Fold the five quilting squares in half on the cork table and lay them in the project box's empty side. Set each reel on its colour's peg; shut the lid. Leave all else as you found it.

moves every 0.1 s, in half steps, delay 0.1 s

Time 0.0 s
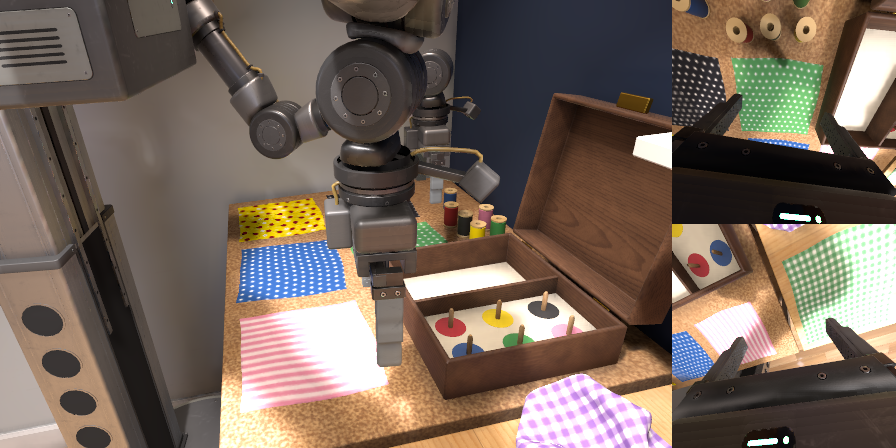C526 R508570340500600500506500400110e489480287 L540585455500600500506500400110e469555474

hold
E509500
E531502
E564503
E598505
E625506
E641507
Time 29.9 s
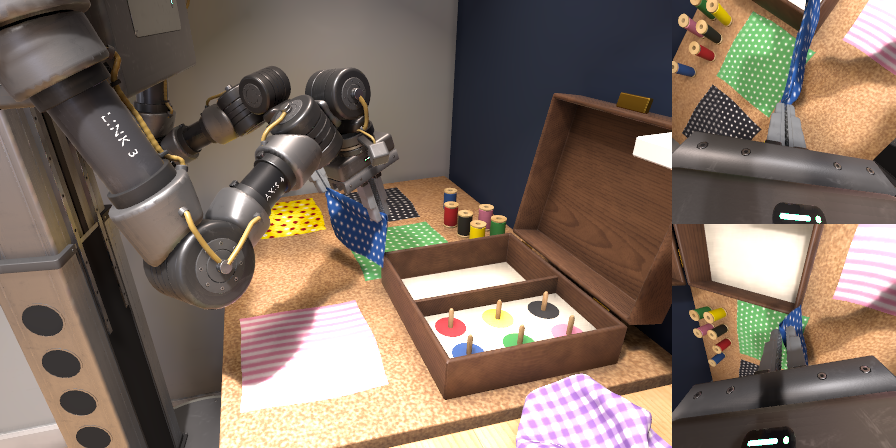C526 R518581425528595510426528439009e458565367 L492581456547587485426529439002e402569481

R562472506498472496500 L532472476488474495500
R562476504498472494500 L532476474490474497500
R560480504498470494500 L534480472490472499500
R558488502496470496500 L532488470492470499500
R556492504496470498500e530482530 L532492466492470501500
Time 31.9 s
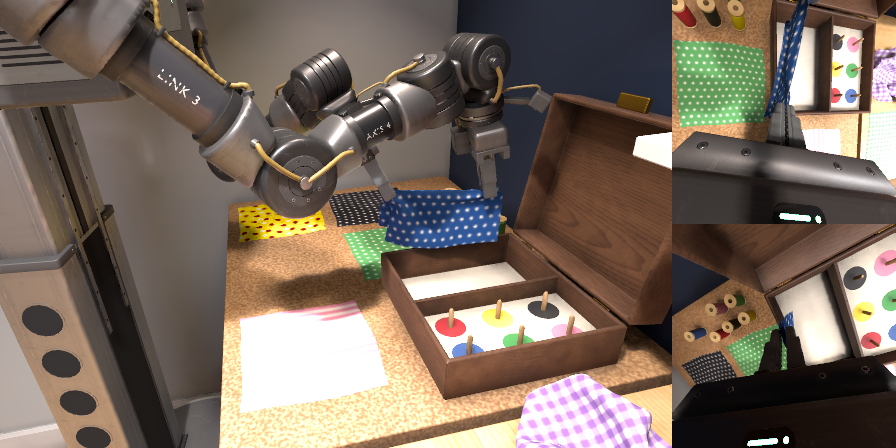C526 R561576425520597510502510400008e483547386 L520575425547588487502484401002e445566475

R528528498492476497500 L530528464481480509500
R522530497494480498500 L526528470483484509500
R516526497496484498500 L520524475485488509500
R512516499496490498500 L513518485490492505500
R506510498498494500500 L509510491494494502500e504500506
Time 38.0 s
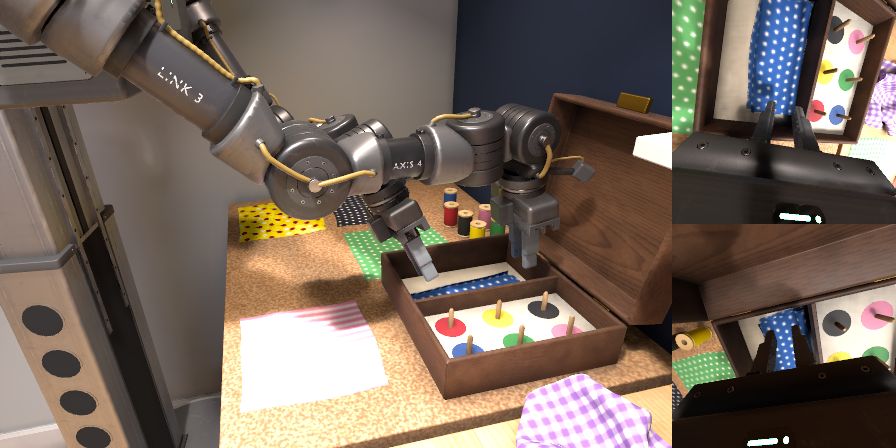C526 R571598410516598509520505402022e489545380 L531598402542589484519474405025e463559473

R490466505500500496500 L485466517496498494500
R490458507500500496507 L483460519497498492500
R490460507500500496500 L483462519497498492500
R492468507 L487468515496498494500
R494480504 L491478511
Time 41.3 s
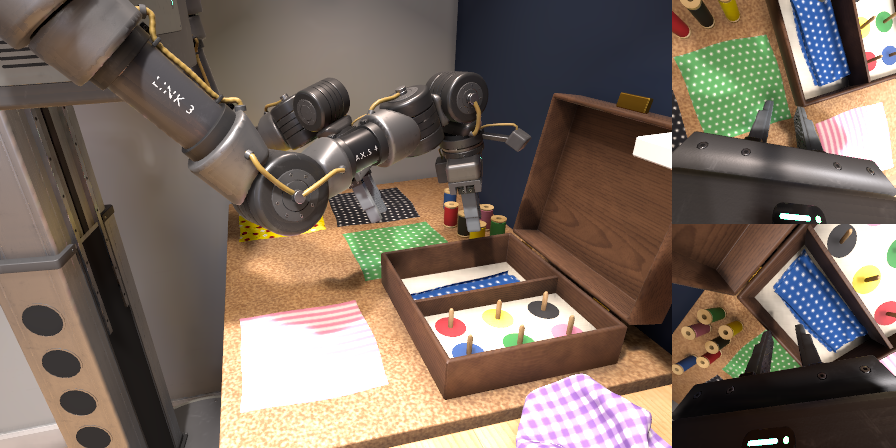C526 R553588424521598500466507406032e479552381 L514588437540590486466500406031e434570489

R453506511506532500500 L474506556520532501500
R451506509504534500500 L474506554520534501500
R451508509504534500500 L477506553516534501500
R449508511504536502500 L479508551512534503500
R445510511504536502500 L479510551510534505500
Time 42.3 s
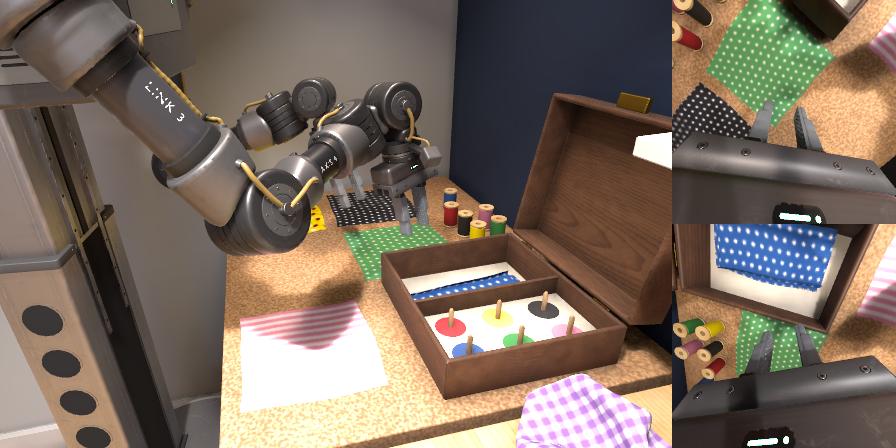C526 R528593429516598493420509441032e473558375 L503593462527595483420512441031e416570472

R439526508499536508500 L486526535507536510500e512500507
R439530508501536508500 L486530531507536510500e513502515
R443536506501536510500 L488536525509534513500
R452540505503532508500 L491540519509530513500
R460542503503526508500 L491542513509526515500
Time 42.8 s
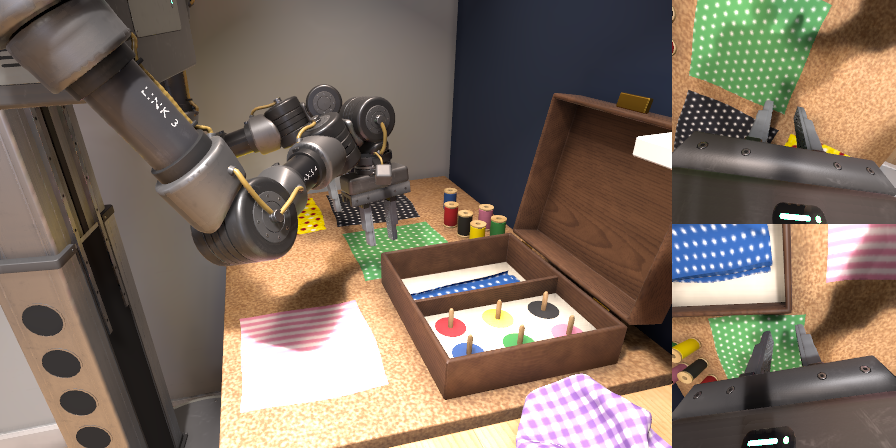C526 R514600431507599489405503468032e468560375 L500600469513598482406507467031e419570474

R470540502504518506500 L493540510509520513500
R480530501502512504500 L496528504507512508500
R490518501502506502500 L498518502504508506500
hold
R498502500
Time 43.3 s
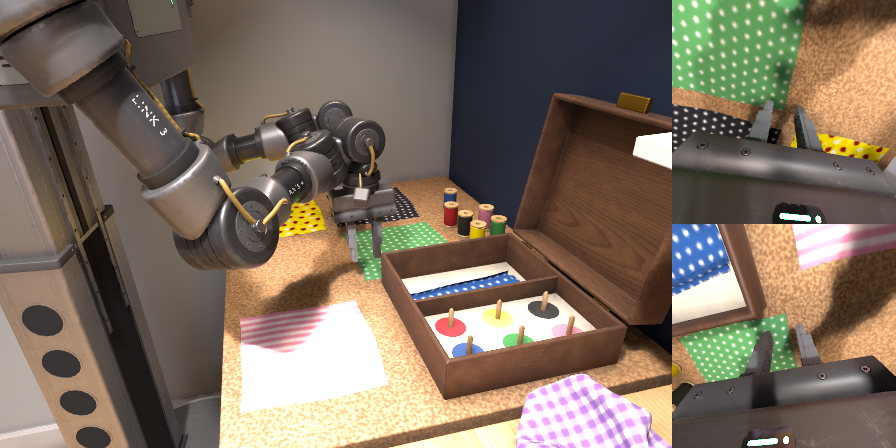C526 R508608431502600491402500480032e463562376 L499608471503599486402500480031e422571477

hold
hold
R502502500500498500500 L500502500
R502506500498494500500 L502506500
R504512498496488500500 L504512498
R504516498494484500500 L506516498498500500500
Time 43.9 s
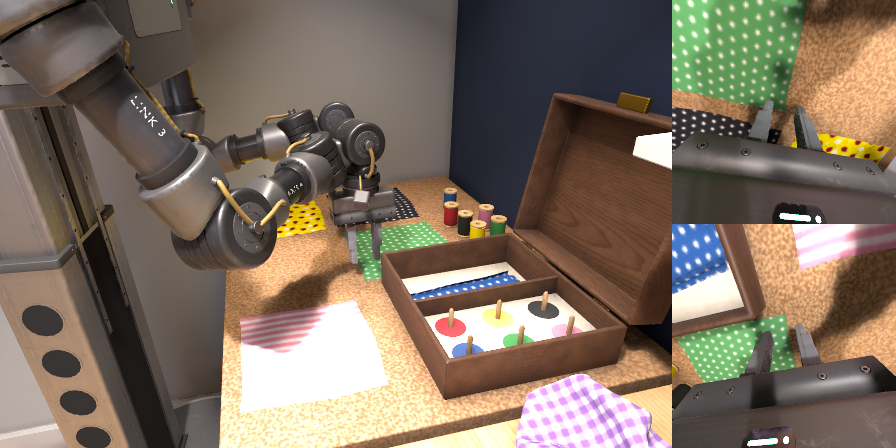C526 R508608431502600491402500478032e463562377 L499608471503599486402500480031e422571477

R506524498494484498500 L508524499
R504528498494486498500 L508528501
R502530498496490498500 L504530500498500498500
R500524498 L502524500
R500518498 L498518500
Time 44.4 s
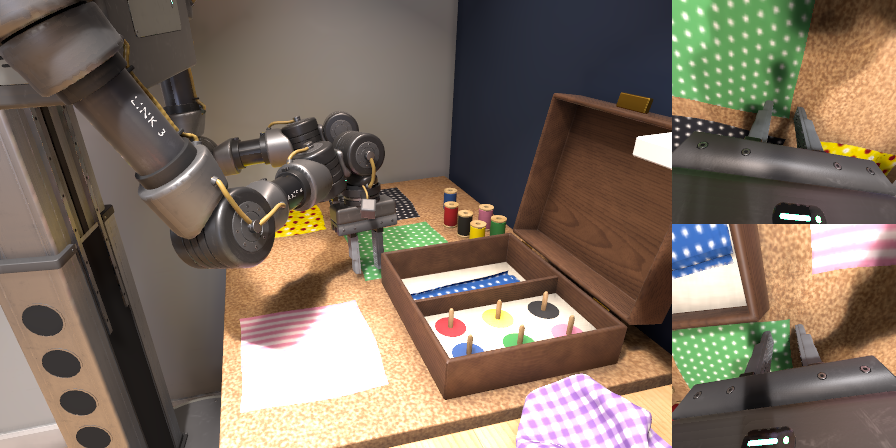C526 R509614431505599487406500467032e462562378 L501614471503599485402500480031e422570475

R500510500 L500510500
R500506500 L500506500
hold
hold
hold
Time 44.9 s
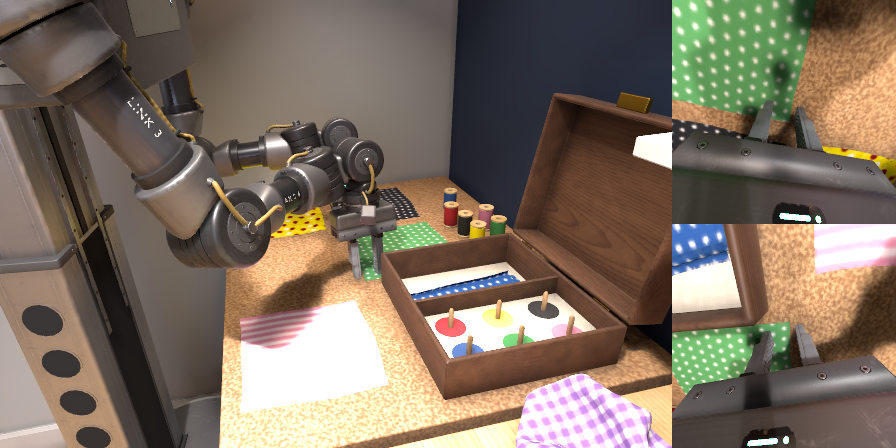C526 R509616431505599487406501466032e461563378 L500616471504599485402501480030e421570475

R500504500500500502495 L500502500500500502496
hold
hold
hold
R498504500500500500494 L500504500500500500495
hold
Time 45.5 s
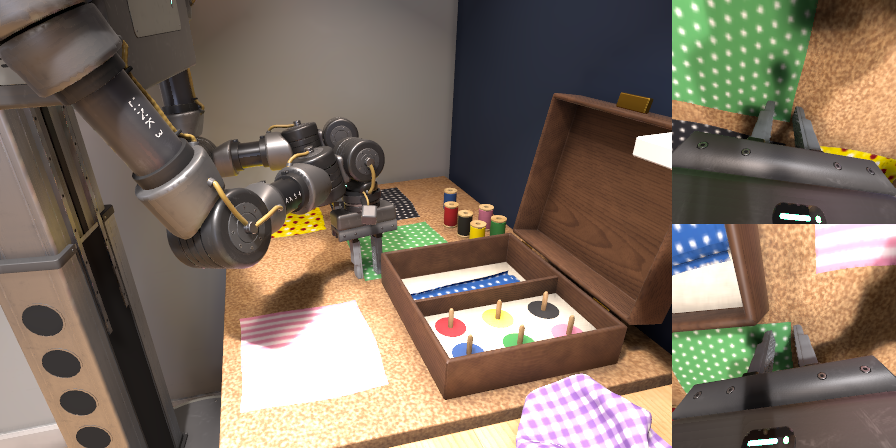C526 R509616431505599487406500466027e461563378 L501616471503599485402500480027e422570475

hold
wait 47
R498504498500500502493 L498504500500500502493
hold
L498504500500500500492
hold
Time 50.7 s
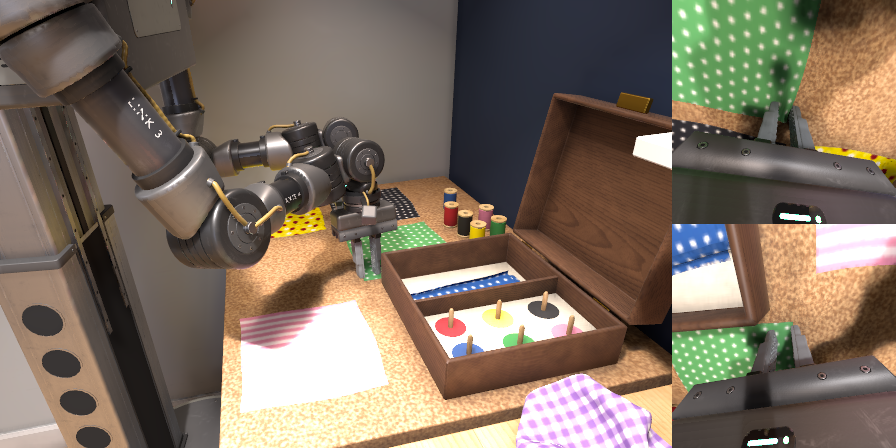C526 R510616431505599488406501466015e461563378 L501616471504599485402501480014e422570475

hold
hold
R496504498498500502495 L498504500500500502496
hold
hold
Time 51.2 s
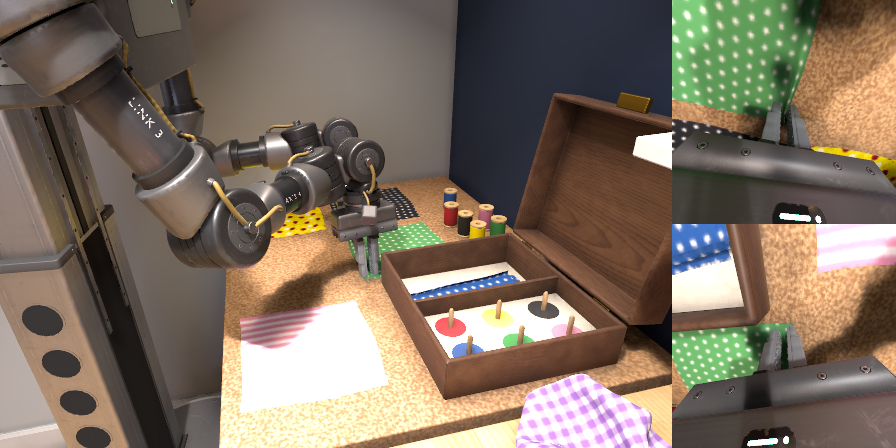C526 R509616431505599487406501466010e461563378 L501616471504599485402501480011e422570475

hold
R498504498500500502495 L496504500500500502495
R498504498500500502495 L496504500500500502495
L498504500
hold
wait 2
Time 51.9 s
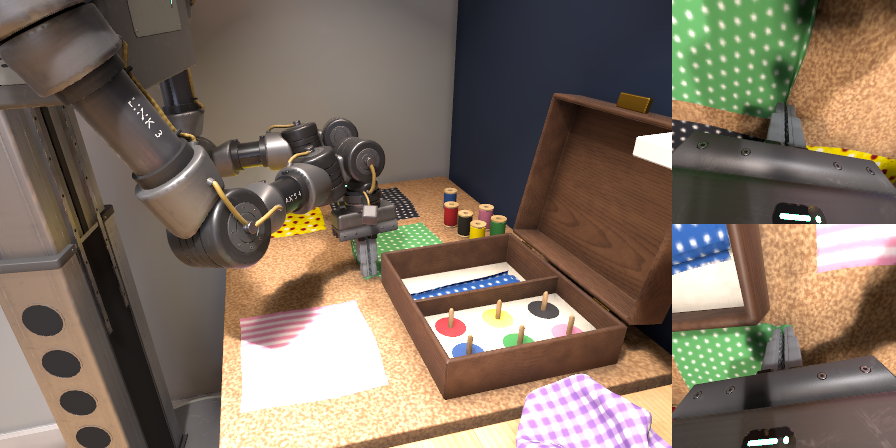C526 R509616431505599487406500466004e461563379 L501616471504599485402501480002e422570475

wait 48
R494502498 L494500500
R488498495 L490496497
R478488495 L480486497
R468480492 L472478494
R457480489 L456480491
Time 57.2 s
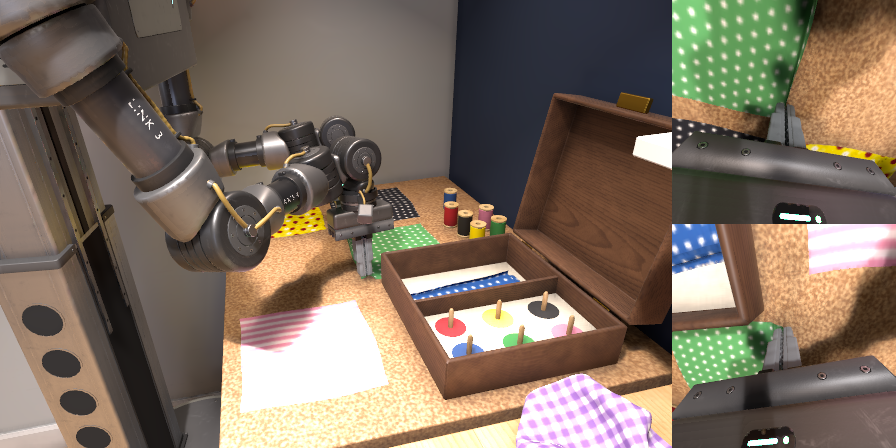C526 R506614430505599487406500466002e461563376 L498614470503599485402500480002e419570475

R445488486502502500500 L445488488
R437494486506506502500 L437494486498500500500
R435498486510508505500 L435496486
R433498484510510505500 L433498484496500500500
R435500484510508503500 L435500484
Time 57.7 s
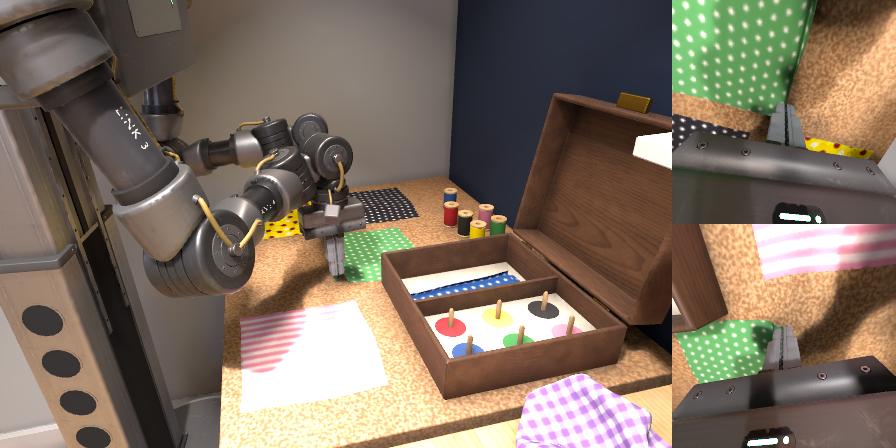C526 R492612427503600492404500471002e455567366 L483612467504599484402500480002e404569474

R433500482506506502500 L435500484
R435500482 L435498484
R435498482 L435498482
R435498480 L433498480
R437496480500500500500 L435496480500500500500
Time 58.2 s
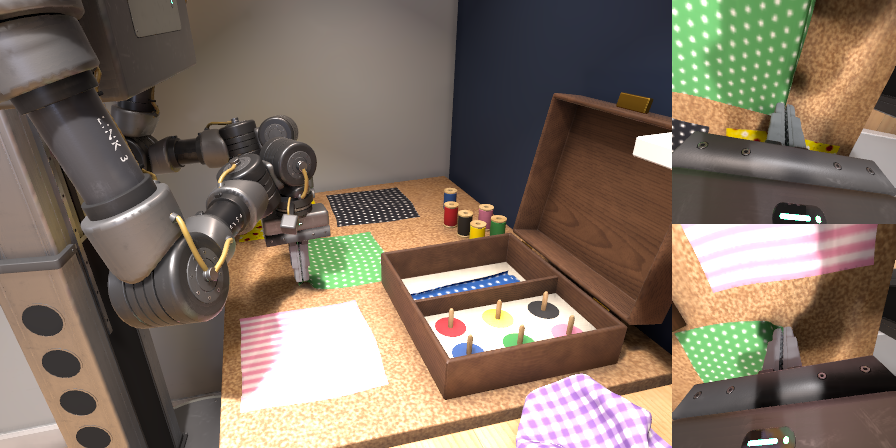C526 R476612423502600495404500473002e451568356 L467611463504598483402500480002e388565476

R439492480500500498500 L439492480500500498500
R455478485503500492500 L453478485501500492500
R475464490503500490500 L475466490503500488500
R508460499503500492500 L508462501
R538466506500500496500 L538466506500500496500
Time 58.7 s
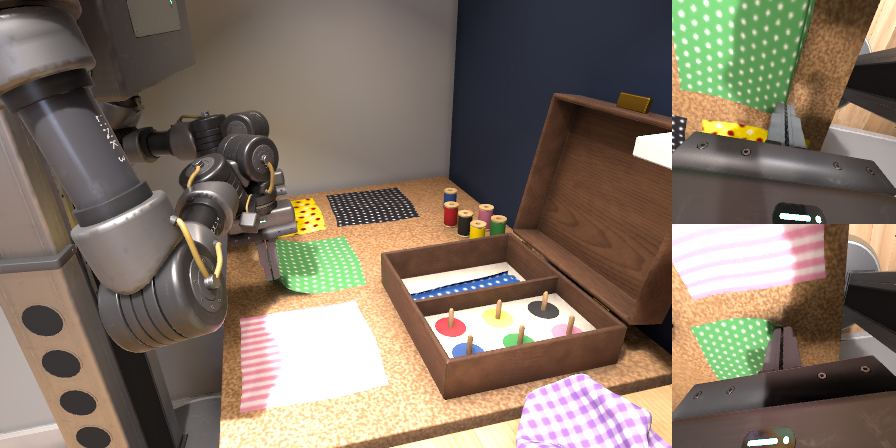C526 R466607419507600497404506473002e453567349 L458607460509598485402506480002e378562484

R559478512 L559476510
R563488512 L563486512
R555494512500500502500 L555494512500500502500
R546496509 L545498511
R532498506 L532500508
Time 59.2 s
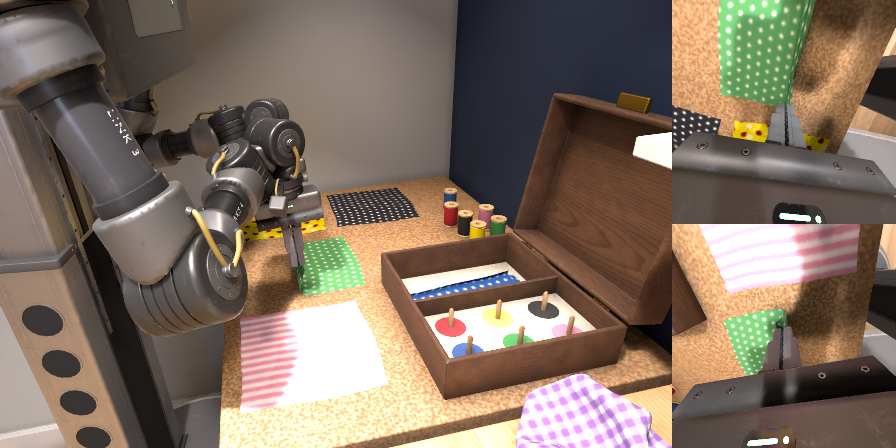C526 R480602422507600497404506473002e458566354 L471602462509598484402506480002e391567479

R520500503 L522500505
R510500503500500500500
hold
hold
hold
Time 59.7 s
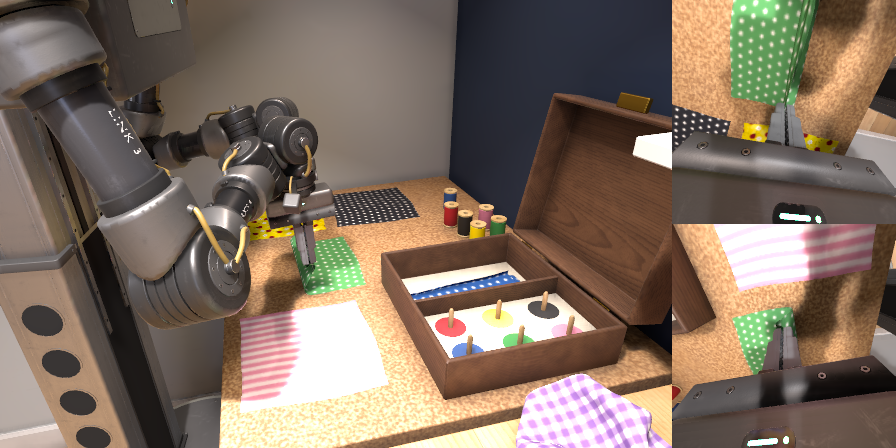C526 R483602423507600497404506473002e458566356 L474602463509598484402506480002e394567478

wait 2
R504500500 L504500500
R510500501498500500500 L510500503502500502500
R520502503 L522500505
R530504506498500502500 L532504506502500502500
R540508509498500502500 L542508509504500502500
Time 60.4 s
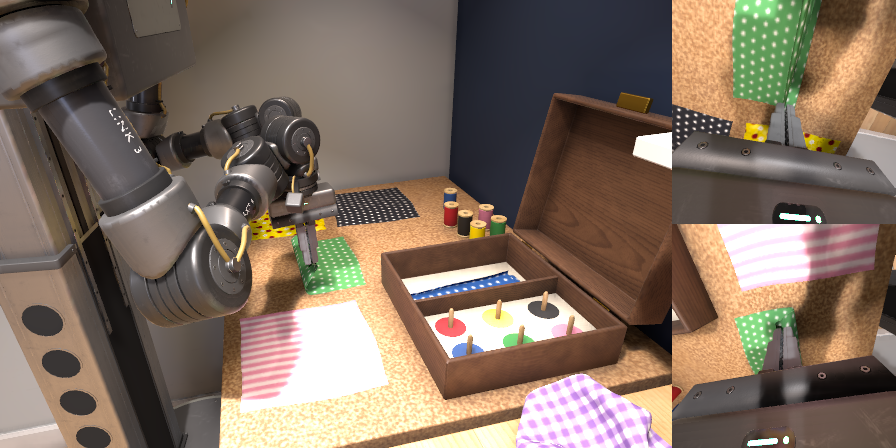C526 R484602423507600496404506473002e459566357 L476602463508598485402505480002e396568478

R546512509498500504500 L546512509504500504500
R548516509498500504500 L550514509504500506500
R548520509498500506500 L550520509500500506500
R544528507496500506500 L546528509499500508500
R540534505495500508500 L540534507497500510500
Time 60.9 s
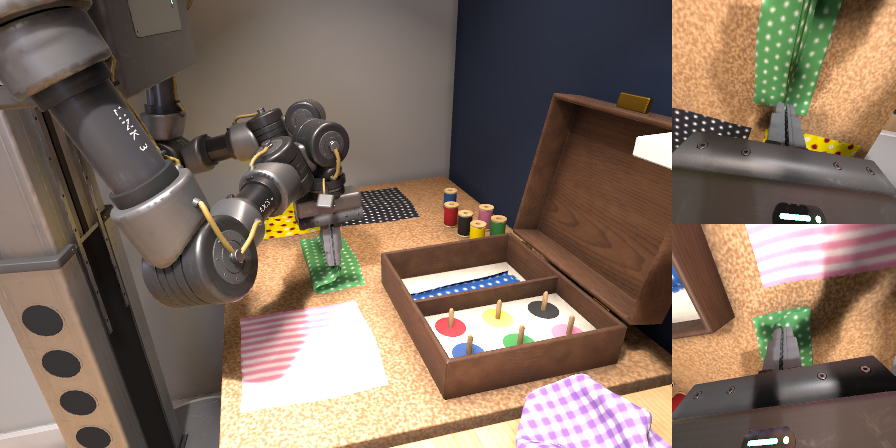C526 R495606425503600494404502473002e459566364 L487606465505599487402502480002e409570478

R530534504497500510500 L530534506499500510500
R522530503497500510500 L522530503499500508500
R514522503 L514522503500500506500
R508514501498500504511 L508514501500500504511
R506506500 L506506500
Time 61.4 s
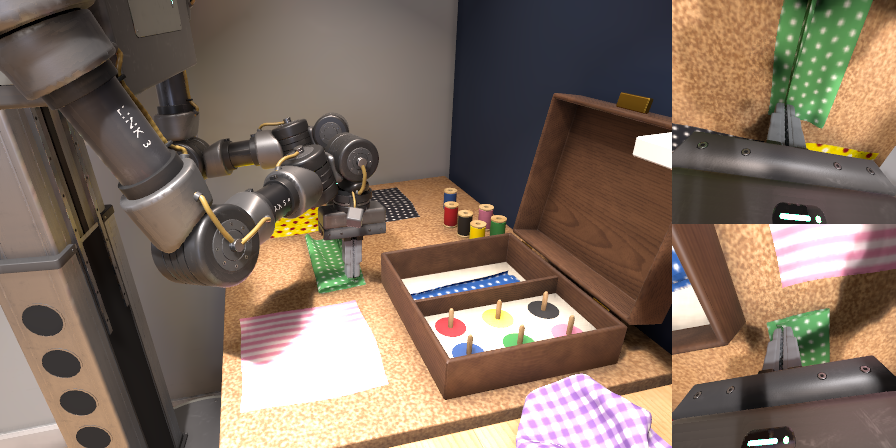C526 R502613426496600491404494473002e457565373 L494613466497599485402494480002e418570475

R506502500500500500520 L504502500500500502520
R510500503 L508500503
R512500503500500498507 L512500503500498500509
R518498503502500496500 L518498505500500496500
R522494503503500492505 L522494505501500492504
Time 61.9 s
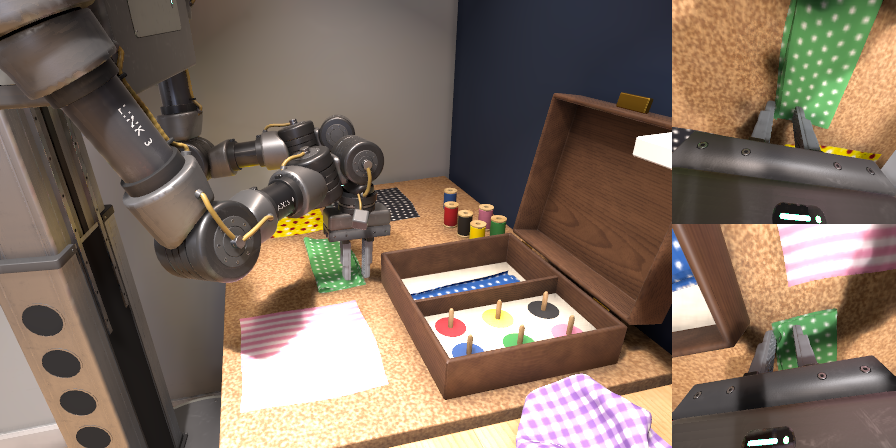C526 R504614427496600491404493473026e458564375 L496614467496599485402493480026e421570475

R522490505503500490500 L522490503503500490500
R520486505503500490500 L520486503503500488500
R516480503503500490500 L516480503503500488500
R510474501503500490500 L508474503501500490500
R498470498503500492500 L498470500503500492500
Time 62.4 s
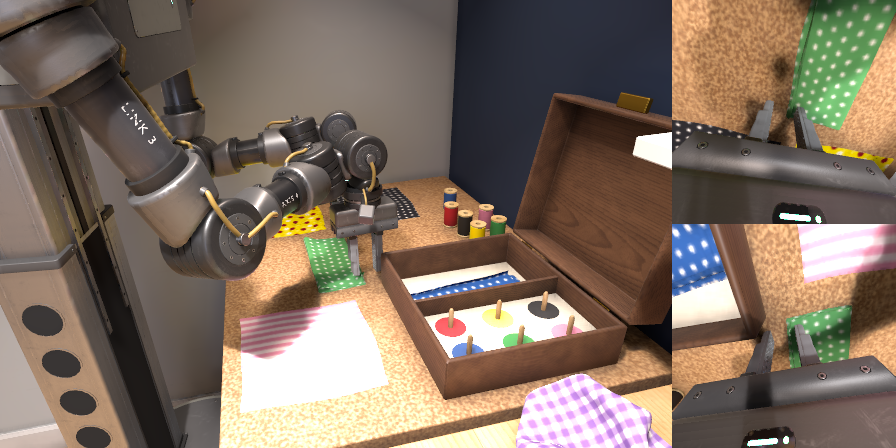C526 R509611428503600493404501473031e460564373 L501611468504599487402502480030e422571477

R490470497502500494500 L490470497502500494500
R484478497 L486478497
R482488497 L484488497
R474494496 L474494494
R462494492500500502500 L462494492498500502500
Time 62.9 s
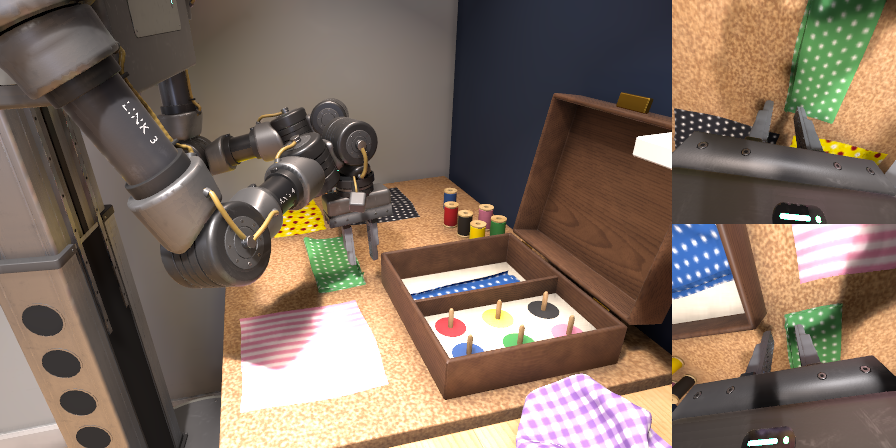C526 R507606427507600495404505473031e462564369 L498606467508599488402505480030e419571478

R449494489 L447494489
R439496486500500504500e496504468 L437496486500500504500
R433502486498502504500e494504470 L433502486500500504500
R435506488498506506500 L437506486500500504500e445494513
R441512488498508506500 L443512488498500504500e449494509
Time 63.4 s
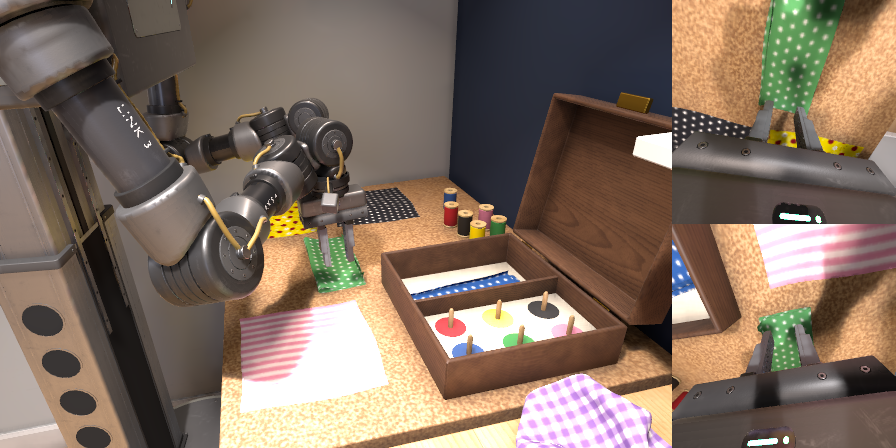C526 R495605425505600494404504474031e461565362 L486605465506599487402503480030e408570479

R452512491500508504500 L452514491500500504500e459494507
R466512494500508504500 L466512494500500504500e472494500
R480508497 L480508495e482496501
R492504497 L490504497498500502500e492498499
Le498500500
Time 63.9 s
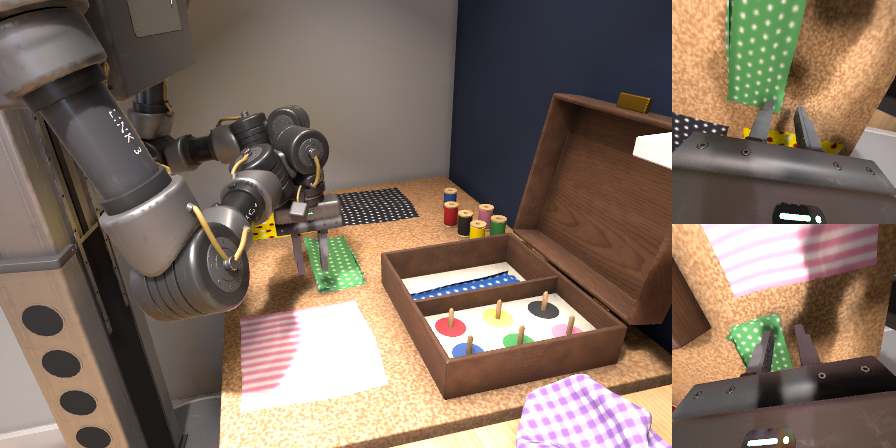C526 R484607423501600493402500480031e457566359 L476607463503599487402501480030e398569480

hold
hold
R502502500 L504502500502500500500
R506506502 L506504502
R510510505 L512510503504500500500
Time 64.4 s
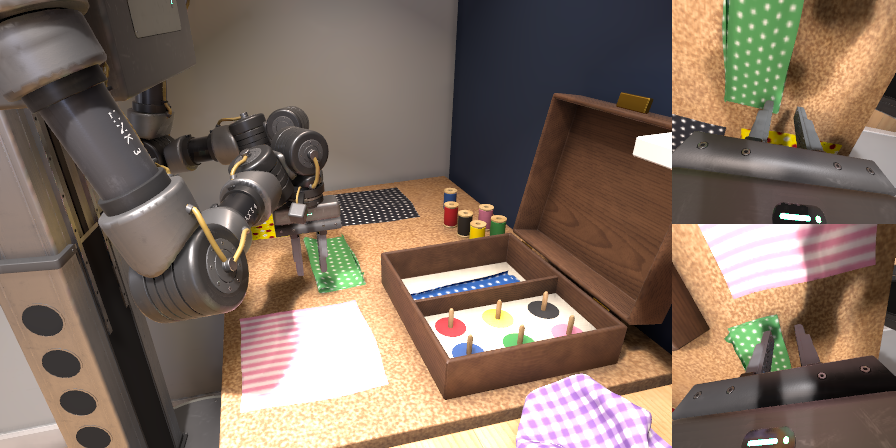C526 R484608422501600493402500480031e457567359 L476608463503599487402500480030e399569481

R514516505502500500500 L516516505504500500503
R516524503 L518524503504500500500
R514532503502500500500 L514530503
R510532503 L508530501502500500500
R504528500 L504526500502500500503
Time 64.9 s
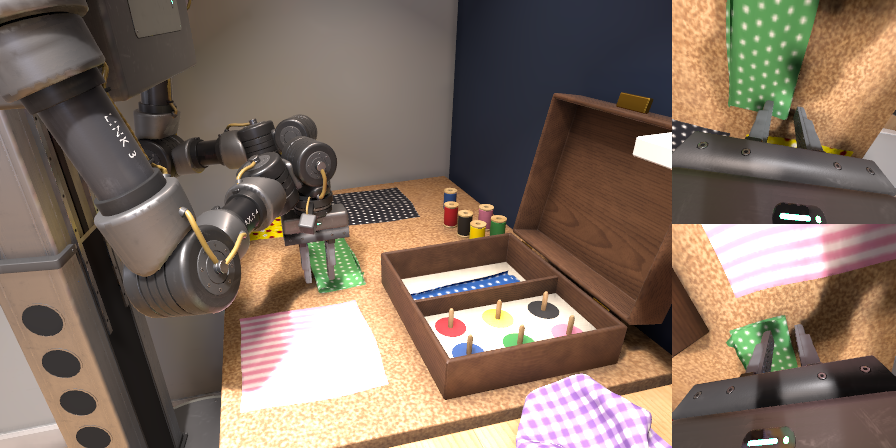C526 R487613423501600494402500480031e454567361 L479613463502599489402500480030e402570483

R500520500 L500520500
R500512500 L500512500
L500506500
R500506500500500500496 L500504500500500500493
R502506500 L502504502
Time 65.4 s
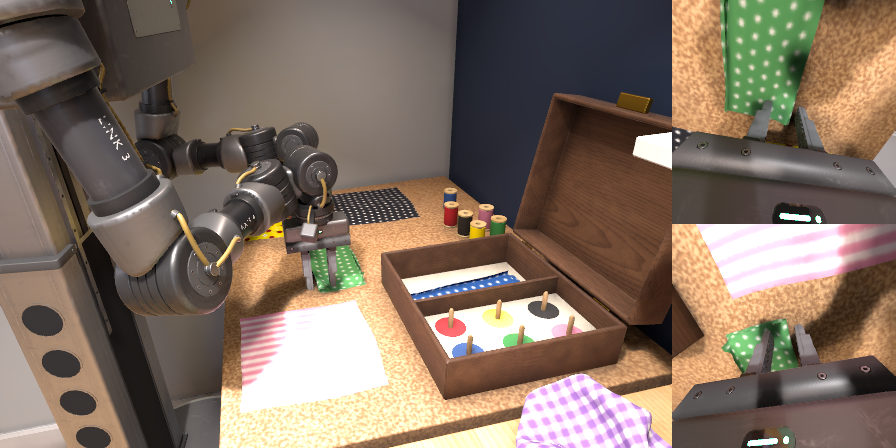C526 R487616423502600495402501480030e451568363 L479616463503599490402501480033e402570484

R504506500500500502491 L504504502498500500488
R506506500500500502500 L506504502
R504506500500500502493 L506504500500500502493
R506506500 L508504503
R506506500498500500495 L508504503500500502495
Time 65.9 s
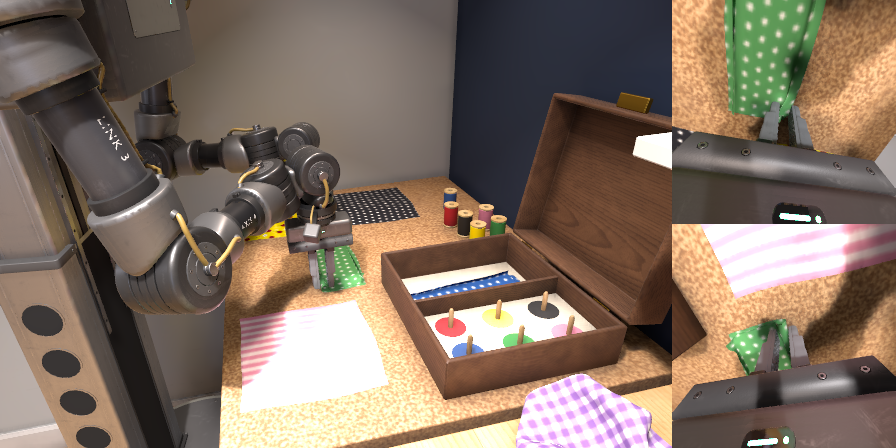C526 R488616424501600495402500480015e451568363 L480616464502599490402500480014e403570483

R508506501 L508504503
R508506501500500500495 L508504501500500500495
R510506501500500502495 L510504501500500500495
R510506501 L510504503
hold
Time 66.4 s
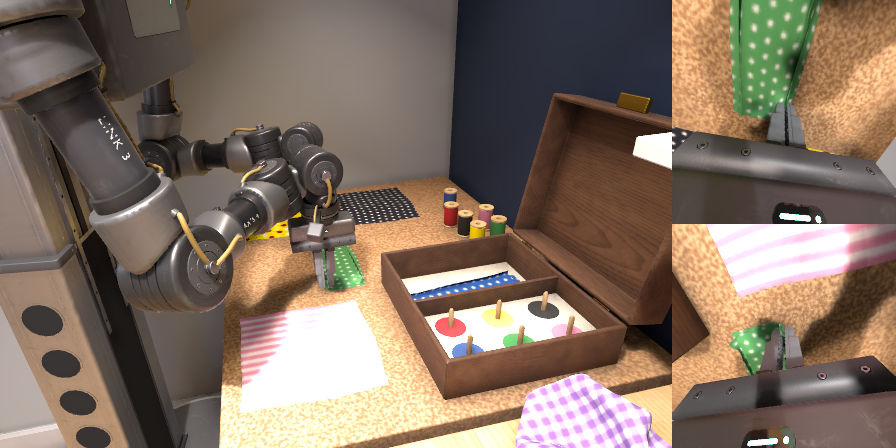C526 R490616424501600495402500480006e451568364 L482616464502599490402500480002e404570482

hold
hold
R504500500500500496500 L504498502500500498500
R506490500500500494500 L506490502500500494500
R510474501501500488500 L508474503499500488500
R514458501501500484500 L510458503499500484500
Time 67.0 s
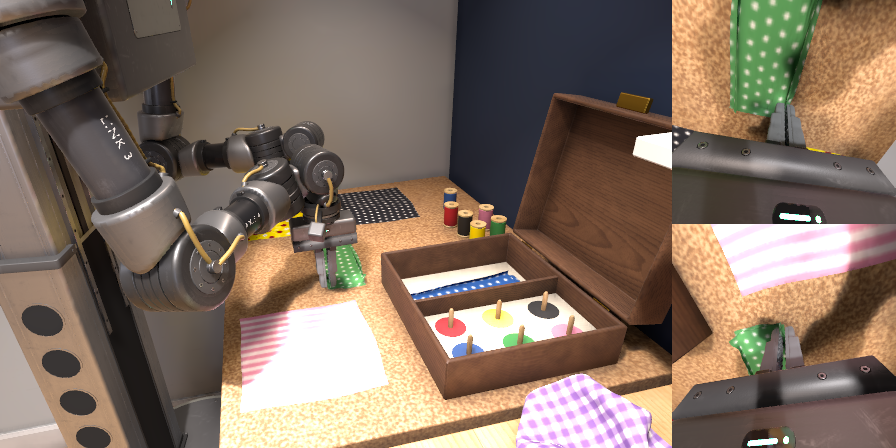C526 R491615424503600496402502480006e453568363 L483615464504599490402502480002e404570483

R518444501501496480500 L514444503497498480500
R526434504501494480500 L518436501496496476500
R536434502501490482500 L520434497492490473500
R546436499503486484500 L522434493492486473500
R550442495503478486500 L521442487492482475500
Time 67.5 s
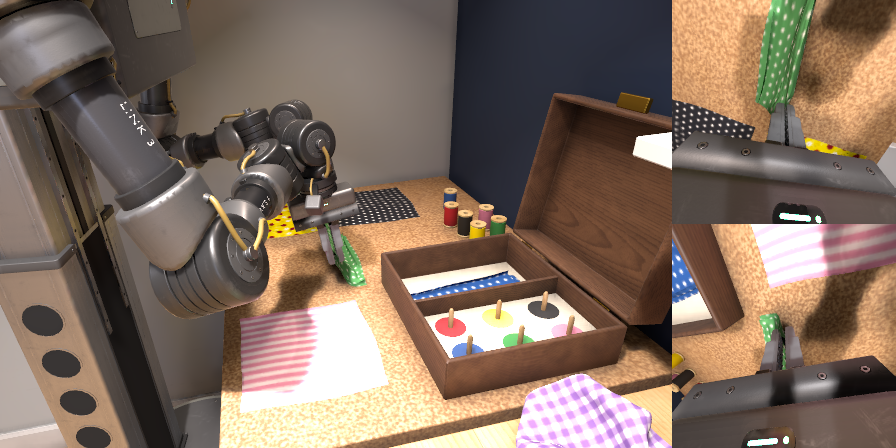C526 R497601425519598497405518475006e467563357 L487601464523596486405519475002e400569484

R555446493503474488500 L521446483491480477500
R559450494501472490500 L521452479489476483500
R563454494500472494500 L523454477489474487500
R566456496500470496500 L528456476487474491500
R566460498498470496500 L528458476486474493500
